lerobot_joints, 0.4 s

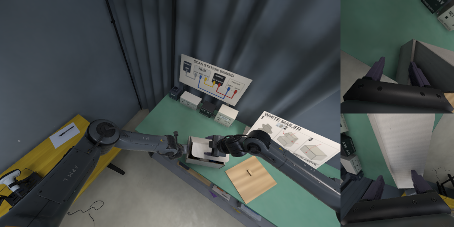R joints 60 48 -79 102 -56 -19 39, 510 -153 250, 27 34 -90, -96 1 -29, 74. L joints 73 7 -124 77 -28 -31 -24, 532 -15 118, 48 -19 -86, -1 -98 21, 66. Torso joints 672. Base. Camera 230 12 943, 55 9 -83, 17 -99 0
{"right_j1.pos": 60.4, "right_j2.pos": 47.6, "right_j3.pos": -78.8, "right_j4.pos": 102.2, "right_j5.pos": -55.6, "right_j6.pos": -19.4, "right_j7.pos": 39.4, "right_grip.pos": 79, "left_j1.pos": 73.0, "left_j2.pos": 7.3, "left_j3.pos": -124.2, "left_j4.pos": 76.7, "left_j5.pos": -28.4, "left_j6.pos": -31.4, "left_j7.pos": -24.3, "left_grip.pos": 70, "t1.pos": 672.3, "forward.pos": 0.0, "left.pos": 0.0, "turn_left.pos": 0.0}

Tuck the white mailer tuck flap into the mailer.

{"right_j1.pos": 59.4, "right_j2.pos": 47.0, "right_j3.pos": -79.3, "right_j4.pos": 100.4, "right_j5.pos": -53.7, "right_j6.pos": -19.7, "right_j7.pos": 37.4, "right_grip.pos": 78, "left_j1.pos": 72.5, "left_j2.pos": 6.7, "left_j3.pos": -124.4, "left_j4.pos": 75.6, "left_j5.pos": -29.1, "left_j6.pos": -31.6, "left_j7.pos": -24.1, "left_grip.pos": 70, "t1.pos": 671.3, "forward.pos": 0.1, "left.pos": -0.1, "turn_left.pos": 0.0}
